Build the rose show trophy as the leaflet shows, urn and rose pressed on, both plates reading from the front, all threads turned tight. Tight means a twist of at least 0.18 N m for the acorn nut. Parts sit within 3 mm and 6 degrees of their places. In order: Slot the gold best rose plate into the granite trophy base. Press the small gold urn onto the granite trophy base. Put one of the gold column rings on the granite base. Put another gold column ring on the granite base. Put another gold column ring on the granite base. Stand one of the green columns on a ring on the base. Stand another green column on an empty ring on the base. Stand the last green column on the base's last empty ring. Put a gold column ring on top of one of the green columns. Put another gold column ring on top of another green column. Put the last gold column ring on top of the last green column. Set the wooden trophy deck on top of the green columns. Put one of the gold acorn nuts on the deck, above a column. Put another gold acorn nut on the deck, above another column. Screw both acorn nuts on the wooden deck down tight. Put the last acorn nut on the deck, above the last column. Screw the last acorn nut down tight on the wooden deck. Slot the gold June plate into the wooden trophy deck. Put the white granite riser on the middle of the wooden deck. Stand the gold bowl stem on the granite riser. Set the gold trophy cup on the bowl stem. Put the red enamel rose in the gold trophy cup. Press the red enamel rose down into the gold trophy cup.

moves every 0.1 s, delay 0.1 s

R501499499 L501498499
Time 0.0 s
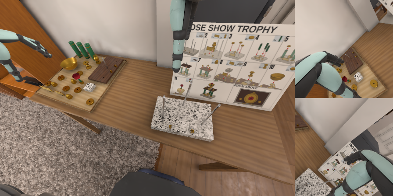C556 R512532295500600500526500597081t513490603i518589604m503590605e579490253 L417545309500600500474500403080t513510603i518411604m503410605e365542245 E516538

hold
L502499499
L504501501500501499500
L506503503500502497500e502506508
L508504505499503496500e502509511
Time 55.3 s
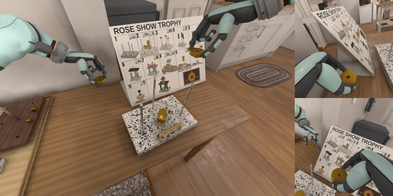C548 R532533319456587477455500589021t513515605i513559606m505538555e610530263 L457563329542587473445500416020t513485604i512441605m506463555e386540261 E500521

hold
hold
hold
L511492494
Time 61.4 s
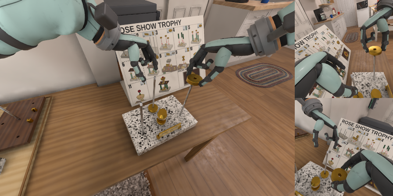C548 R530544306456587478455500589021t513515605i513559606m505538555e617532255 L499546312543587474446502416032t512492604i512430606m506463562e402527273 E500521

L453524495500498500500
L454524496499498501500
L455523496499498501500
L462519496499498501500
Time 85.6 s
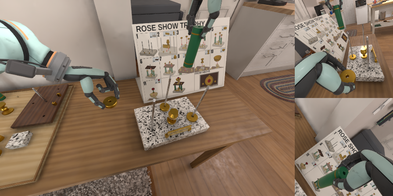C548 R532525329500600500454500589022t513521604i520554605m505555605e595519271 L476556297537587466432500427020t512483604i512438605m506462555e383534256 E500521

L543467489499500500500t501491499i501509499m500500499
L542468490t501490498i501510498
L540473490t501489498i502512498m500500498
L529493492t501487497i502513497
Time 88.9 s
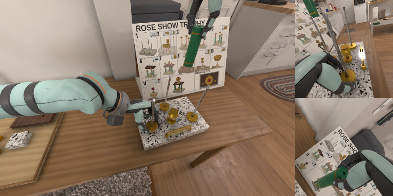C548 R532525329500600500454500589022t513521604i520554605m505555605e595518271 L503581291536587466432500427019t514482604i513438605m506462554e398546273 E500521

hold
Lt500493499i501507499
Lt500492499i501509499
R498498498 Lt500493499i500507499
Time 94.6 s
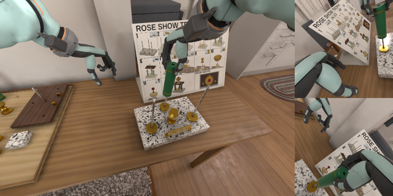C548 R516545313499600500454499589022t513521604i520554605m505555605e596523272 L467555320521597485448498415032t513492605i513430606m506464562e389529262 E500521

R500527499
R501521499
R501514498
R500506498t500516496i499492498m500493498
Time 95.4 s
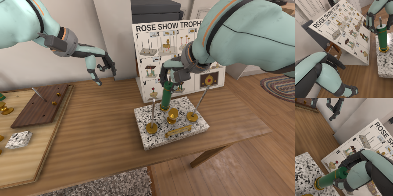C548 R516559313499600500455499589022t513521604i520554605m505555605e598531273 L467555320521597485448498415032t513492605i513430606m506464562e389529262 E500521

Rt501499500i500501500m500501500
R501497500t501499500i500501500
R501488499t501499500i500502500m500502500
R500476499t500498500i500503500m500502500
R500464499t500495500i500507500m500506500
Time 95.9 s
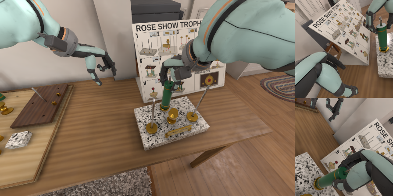C548 R516557313499600500454500589026t514518604i520556605m505557605e598529273 L467555320521597485448497415032t513492605i513430606m506464562e389529262 E500521

R503458501t499493500i500509500m500509500 L500498498
R512463511t499495500
R522473521500499500500
R529479527500498500500
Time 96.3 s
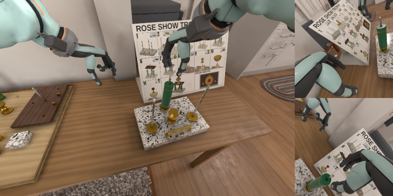C548 R518542316499600500454500589040t513513605i520565605m505565605e596522272 L467555320521597485448498415032t513492605i513430606m506464562e389529262 E500521

R529482527
R524485522501499499500
R518488516t500501500
R509493508
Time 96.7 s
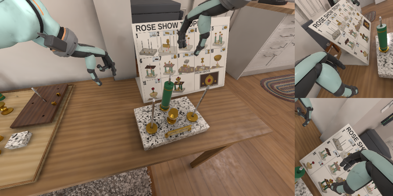C548 R530534327499600500452500588042t513512604i520566605m505566605e597522270 L467555320520597485448497415032t513492605i513430606m506464562e389529262 E500521

hold
R500499499500500500500
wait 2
Lt500502500i501497500m499500504
Lt500508500i503491500m499496519
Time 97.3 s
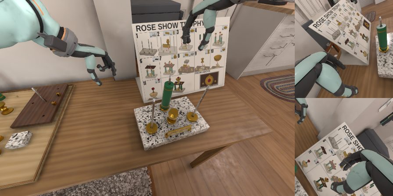C548 R532533330499600500452500588041t513513604i520566605m505566605e597522271 L467555320521597485448497415032t513492605i513430606m506464562e389529262 E500521

Lt500514500i505486500m499476537
Lt500516499i505487499m500456537
Lt500512498i504491499m499455523
Li503494499m502467507
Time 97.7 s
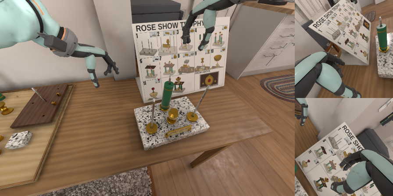C548 R532533330499600500452500588041t513513604i520566605m505566605e597522271 L467555320521597485448497415062t513505605i517416606m504444598e389529262 E500521

Lm501484500
hold
hold
B501502502
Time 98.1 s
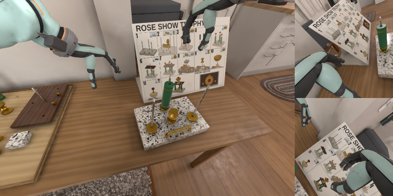C548 R532533330499600500452500588041t513513604i520566605m505566605e597522271 L467555320521597485448497415080t513511603i520412605m505411605e389529262 E500521

B502508507
R499498499 B505518515
B508528523
B510537531
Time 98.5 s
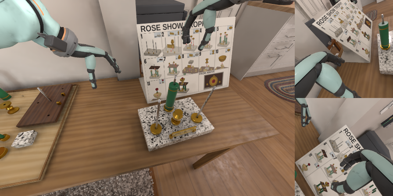C548 R532533330499600500452499588041t513513604i520566605m505566605e595522271 L467555320520597485448497415080t513511603i520412605m505411605e387529262 E500521

B511545538
B513552544
B514557549
B514561552
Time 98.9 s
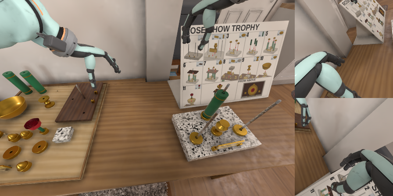C548 R532533330499600500452500588041t513513604i520566605m505566605e596522271 L467555320520597485448497415080t513511603i520412605m505411605e388529262 E500521

B515564553
B515564554
B515562553
B514560550
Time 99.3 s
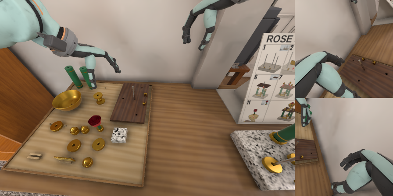C548 R532533330500600500452500588041t513513604i520566605m505566605e598522270 L467555319521597485448497415080t513511603i520412605m505411605e389529261 E500521

B513556547
B512549542
B511541536
B509533529
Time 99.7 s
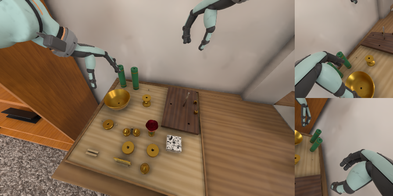C548 R533532330500600500452500588041t513513604i520566605m505566605e599522270 L468555319521597485448498415080t513511603i520412605m505411605e390529261 E500521

B506524520
B504515512
hold
hold
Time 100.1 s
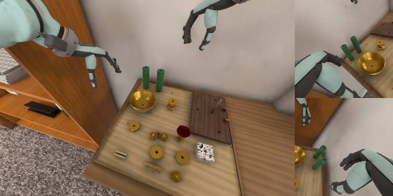C548 R533532330500600500452500588041t513513604i520566605m505566605e599522270 L468555319521597485448498415080t513511603i520412605m505411605e390529262 E500521

hold
hold
hold
hold
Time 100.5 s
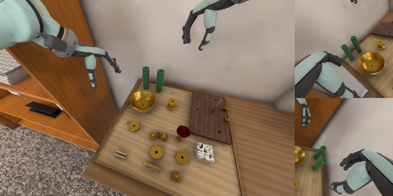C548 R532533330499600500452500588041t513513604i520566605m505566605e597522271 L467555320520597485448497415080t513511603i520412605m505411605e388529262 E500521

hold
hold
hold
hold
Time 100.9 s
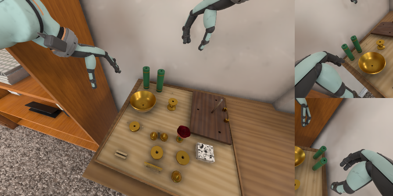C548 R532533330499600500452500588041t513513604i520566605m505566605e597522271 L467555320520597485448497415080t513511603i520412605m505411605e389529262 E500521

hold
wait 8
Rt500498500i500502500m500502500 L509499507501498502500t500493501i500502500m500503500
Rt500496500i500504500m500504500 L519499516502496504500t500487501i500508500m500509500
Rt500496500 L528499524504495506500t500484501i500511500m500513500
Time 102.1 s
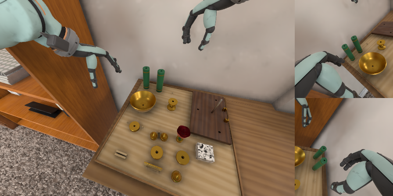C548 R532533330500600500452500588042t513513604i520566605m505567605e598522271 L469555321520597485449497414080t513509603i520413605m505411605e391529264 E500521

L534500530505494507500t500487500i500509499m500513500
L537500533505493507500t500494500i500509499m500511500
L537499533506492507500t500496500i500505500m500505500
L537499533506492507500t500496500i500502500m500501500
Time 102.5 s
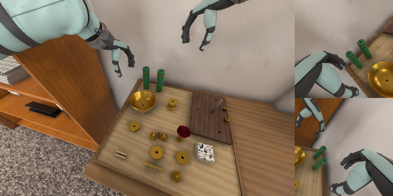C548 R532533330500600500452500588048t513509604i520570605m505570605e597522271 L482556334511599491457497410055t513493604i520426605m505426605e407527275 E500521

L535501531506493507500t500492500i500502500m500501500
L526506522505495505500t500499500m500502500
L515510513504496503500t500502500
L506506506
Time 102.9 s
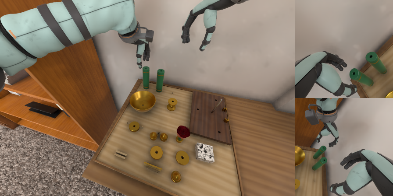C548 R532533330499600500452500588049t513509604i520570605m505570605e597522270 L496558348502600498466498406046t513488604i520429605m505429605e428526282 E500521

hold
hold
hold
hold
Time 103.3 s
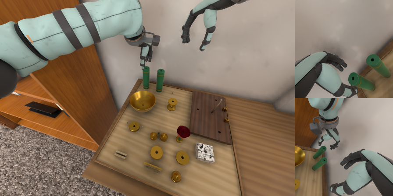C548 R532533330499600500452500588049t513509604i520570605m505570605e597522270 L498560350501600500468500405049t513491604i520430605m505430605e431527283 E500521

hold
L498499498
R498498499 L497499498
L498498499
hold
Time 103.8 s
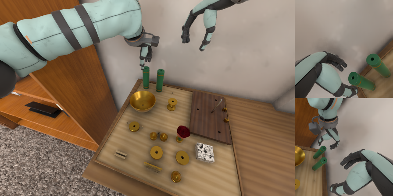C548 R532533330499600500452500588049t513509604i520570605m505570605e597522271 L497560350501600500468500405049t513491604i520430605m505430605e430527283 E500521

hold
L500507498t500497500i500503500m500502500
L501515498500500501500t500495500i500506500m500505500
L500517498t500495500
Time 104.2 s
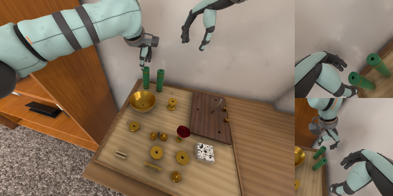C548 R532533330499600500452500588049t513509604i520570605m505570605e597522271 L497561350501600500468500405048t513491604i520430605m505430605e430528283 E500521

L500515498t500495500i500505500m500505500
L499509498t500496500i500505500m500505500
Lt500496500m500505500
Lt500496500i500504500m500505500
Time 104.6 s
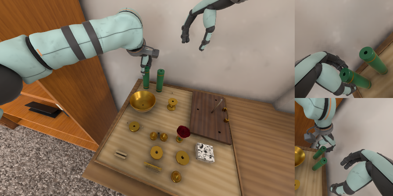C548 R532533330499600500452500588049t513509604i520570605m505570605e597522271 L498568349500600500468500405036t513485604i520437605m505436605e429531283 E500521

L500498499t500496500i500504500m500505500
Lt500496500i500504500m500505500
Lt500496500i500504500m500505500
Lt500499500i500499500m500505500
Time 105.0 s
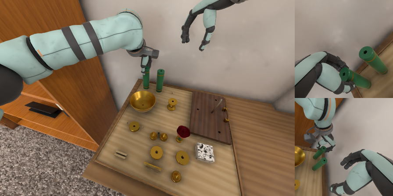C548 R532533330499600500452500588049t513509604i520570605m505570605e597522271 L498568350500600500468500405026t513481604i520442605m505443605e430531284 E500521

L499496498i500499500m501500500
L499485498t500493499i500503500m500502499
R498500499 L498472495t501488497i499507499m500504498
R492507504 L492467482500502500500e490483494
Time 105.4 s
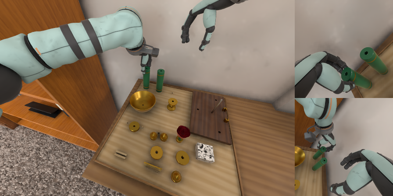C548 R532533330499600500452500588049t513509604i520570605m505570605e597522271 L498566349500600500468500405024t513480604i520442605m505445605e430530283 E500521

R485517510500499500500 L485468467500504500500t501489497i499508498m500505498e474481489
R477526516 L479476458500504500500
R471533520501498499500 L476484453499505500500t501487497i499509498m500505499
R470535521501498499500 L476486451499506500500t501486496i499510497m500506498
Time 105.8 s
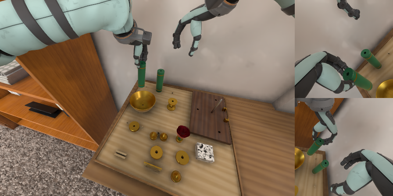C548 R526540335499600499451500587049t513509604i520570605m505570605e592526275 L492553337500600501464501407020t513477604i520443605m505447604e419521278 E500521

R471534520501498500500 L477487450499505500500t501485496
R479530514 L477487449499505500500
R488525508 L477486449498505500500
R495513503 L478487450498505501500
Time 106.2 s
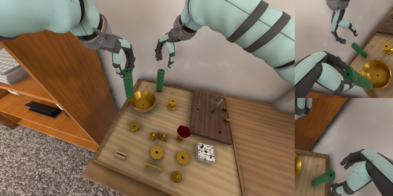C548 R514556343500600499449501586049t513509604i520570605m505570605e583534281 L482548315501600502456502410019t512478604i520443605m505447604e402517268 E500521

R499503500 L478487450499506501500
L478487450499506500500
L478488452498505500500
L481489459498504501500t503484496
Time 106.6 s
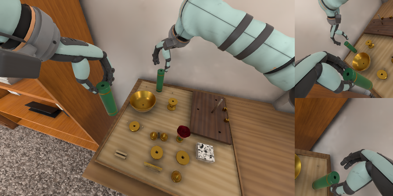C548 R513559344500600500449500586049t513509604i520570605m505570605e582536282 L472543294501600502449502414019t512478604i520443605m506447604e389515255 E500521

L486491469498503501500
R501499499 L493495482
L499497494499501500500
L501498499
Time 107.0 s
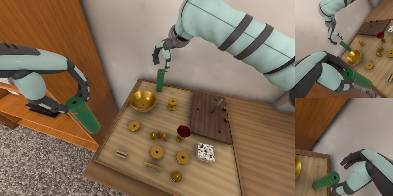C548 R513560345500600500449500586049t513509604i520570605m505570605e582537282 L466540281500600501445501416019t513477604i520443605m506447604e382514245 E500521

hold
hold
hold
R501498498
L501498498
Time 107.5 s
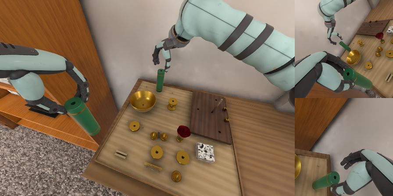C548 R513560344500600500449500586049t513509604i520570605m505570605e582537282 L466540280500600500445500416019t513477604i520443605m506447604e382514245 E500521

R501498499
L501498499
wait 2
R501506498t500506500i500495500m500495500
R501515498
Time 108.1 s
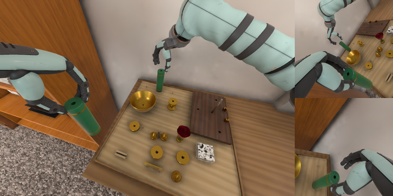C548 R513559344500600500449500586049t513509604i520570605m505570605e582536282 L466540280500600500445500416019t513477604i520443605m506447604e382514245 E500521

R501518499i500495500m500495500
R500516499500499500500t500504500i500495500m500495500
R500509499t500504500i500495500m500495500
Rt500504500i500495500m500495500
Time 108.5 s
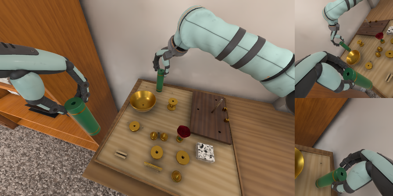C548 R513567344500600500448500586037t513515605i520564605m505564605e584541282 L466540280500600500445500416019t513477604i520443605m506447604e382514245 E500521

Rt500504500i500495500m500495500
Rt500504500i500495500m500495500
Rt500504500i500495500m500495500
Rt500502500i500495500m500494500
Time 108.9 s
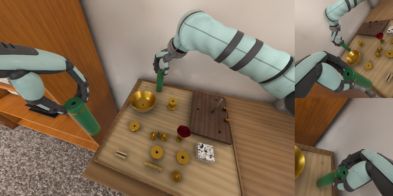C548 R513568344500600500448500585027t513519605i520558605m505558605e584541282 L466540280500600500445500416019t513477604i520443605m506447604e382514245 E500521

Rt500503499i500499499m500499499
R500496499t501510498i499497499m500497498
R501486498t501517496i499495498m500495497
R503475496t501517495i499493498m500493497
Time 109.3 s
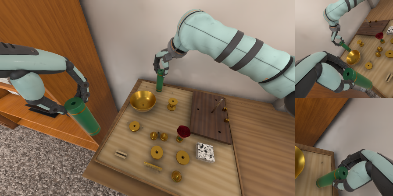C548 R513568344500600500448500585024t513520605i520556605m505556605e584541282 L466540280500600500445500416019t513477604i520443605m506447604e382514245 E500521

R512466488500501500500i499491498m500492498
R522462480500502500500
R527461476500502500500t501515496m500492497
R528462475499502500500
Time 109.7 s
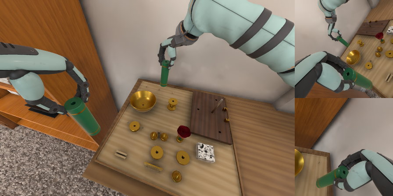C548 R518554340500600500449500586022t513522604i520556605m505556605e588534279 L466540280500600500445500417019t513477604i520443605m506447604e382514244 E500521

R528463475499503500500
R528462475
R528462475499502500500
R527464476499502500500
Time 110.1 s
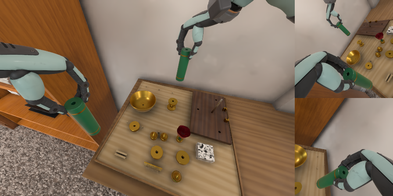C548 R531538329500600501452499588022t513521604i520556605m506555605e598525271 L466540280500600500445500417019t513477604i520443605m506447604e382514245 E500521

R522469480499502500500
R517476484
R509486491500501499500
R503495497
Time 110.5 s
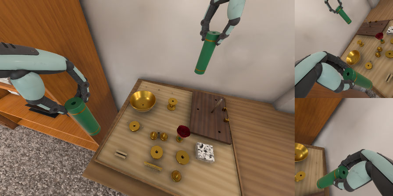C548 R540526321499600500455500589022t513521604i520556605m506555605e604519264 L466540280500600500445500416019t513477604i520443605m506447604e382514245 E500521

hold
hold
hold
Lt503484495i498511497
B500498498
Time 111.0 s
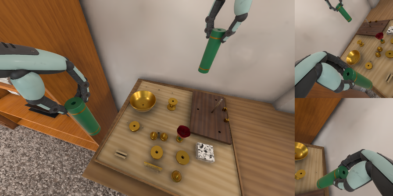C548 R541525320500600500455500589022t513521604i520556605m506555605e604518264 L466540280500600500445500416019t513477604i520443605m506447604e382514245 E500521

B499492489
B497483476
R505499498500500501500 B496475464
B495467453
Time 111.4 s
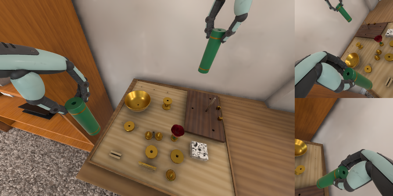C548 R541525320501600500455501589022t513521604i520556605m506555605e606518263 L466540280501600500445500416019t514477604i520443605m505447604e384514245 E500521

B493460444
B491454437
B491450430
B490448426
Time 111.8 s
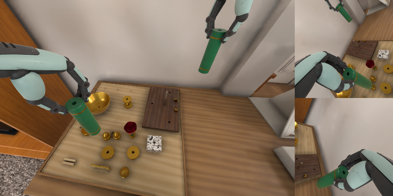C548 R541525320500600500455500589022t513521604i520556605m506555605e605518263 L466540280500600500445500417019t514477604i520443605m505447604e383514244 E500521

B489448426
B490448427
B491450429
B491454435
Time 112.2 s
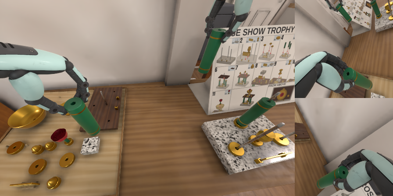C548 R541525320500600500455500589022t513521604i520556605m506555605e604518263 L466540280500600500445500416019t514477604i520443605m505447604e382514244 E500521

B492459442
B494465451
B496473462
Lt501484495m500505499 B497481474
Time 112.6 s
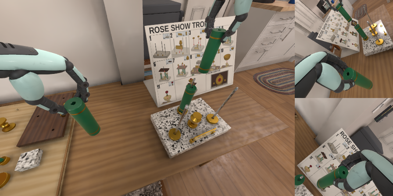C548 R541525320500600500455500589022t513521604i520556605m506555605e603518264 L465540280500600500445500416019t514477604i520443605m505447604e381514245 E500521

B498490486
hold
hold
L499499499
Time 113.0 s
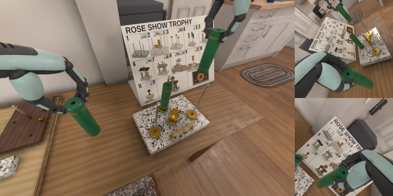C548 R541525320500600500455500589022t513521604i520556605m506555605e603518264 L465540280500600500445500416019t514477604i520443605m506447605e381514244 E500521

hold
hold
hold
hold
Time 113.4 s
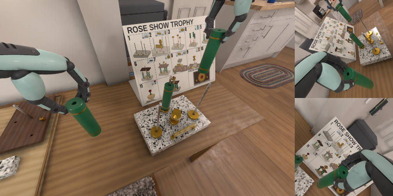C548 R541525320500600500455500589022t513521604i520556605m506555605e604518264 L466540280500600500445500416019t514477604i520443605m506447605e382514245 E500521

Rt502516496m499493498 L508492501
L519485503
L529479504
L530478504
